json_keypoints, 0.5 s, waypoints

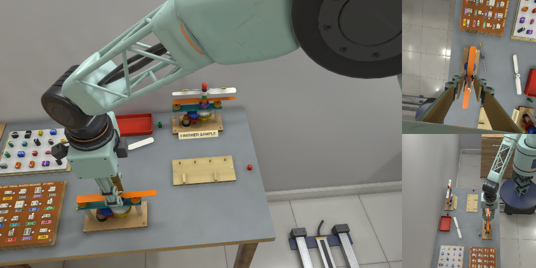R 537 -787 142, 0 0 -100, -51 -86 0, 32. Base. Camera 600 -331 879, -37 -51 -78, -81 58 1
{"arm": {"points": [537.2, -786.9, 261.6, 550.3, -764.5, 141.6, 523.9, -809.4, 141.6]}, "base": [0.0, 0.0, 0.000]}

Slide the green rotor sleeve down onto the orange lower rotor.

{"arm": {"points": [529.9, -782.3, 291.1, 543.1, -760.0, 171.1, 516.7, -804.8, 171.1]}}
